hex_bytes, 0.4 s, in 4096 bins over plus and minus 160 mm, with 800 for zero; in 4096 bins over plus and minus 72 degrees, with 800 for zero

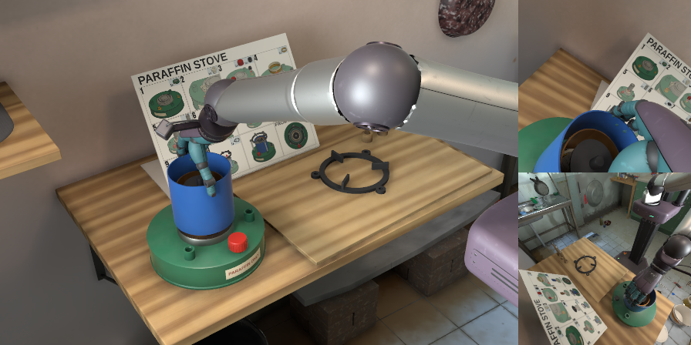R -147 675 1010, -5 100 2, -47 -4 88, 96, tips 16 -22 117, 21 111 121, 4 109 124, -12 105 122, -28 104 102. Base. Camera 868, -2 56 83, 100 4 0

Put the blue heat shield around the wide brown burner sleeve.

80C7FE80E800800800000800800800800800800800800800800800800800800800800800800
